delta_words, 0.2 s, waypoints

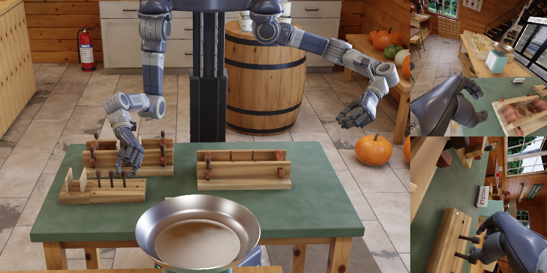R -253 812 1426, -31 75 -58, 88 1 -47, 17, tips 15 25 124, 15 69 126, 6 43 74, -9 40 65, -21 39 59. L 454 684 1550, -78 62 -2, -3 -1 100, 31, tips 15 -24 125, 24 -69 125, 6 -70 125, -10 -40 66, -21 -40 59. Base. Camera 895, 0 43 90, 100 0 0

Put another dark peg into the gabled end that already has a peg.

R right 0 close 8t500505500i500493500m499500499r500500500l500500500 L open 1t500500500i500500500m501499500r500500500l500500500 B500500500
